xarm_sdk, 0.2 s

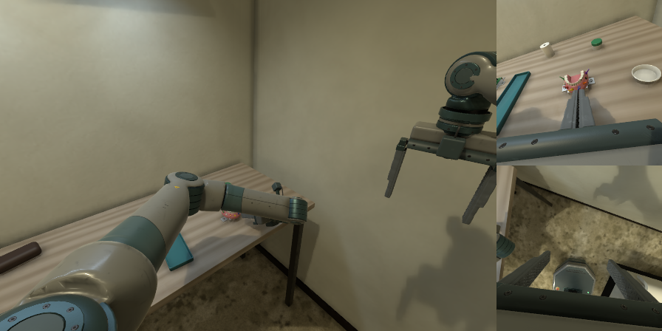R 680 31 330, 0 0 -100, 0 -100 0, 128. L 655 531 49, 5 84 -53, 97 -17 -17, 2. Camera 126 62 625, 68 58 -45, 65 -76 0
right.set_servo_cartesian([680.4, 30.6, 329.9, 179.9, 0.1, 0.0])
right.set_gripper_position(850)
left.set_servo_cartesian([654.6, 531.2, 48.9, -162.5, -55.9, 65.5])
left.set_gripper_position(14)

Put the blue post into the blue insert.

right.set_servo_cartesian([680.4, 30.6, 329.9, 180.0, 0.1, 0.0])
left.set_servo_cartesian([657.9, 546.7, 46.7, -162.5, -55.8, 66.5])
left.set_gripper_position(29)
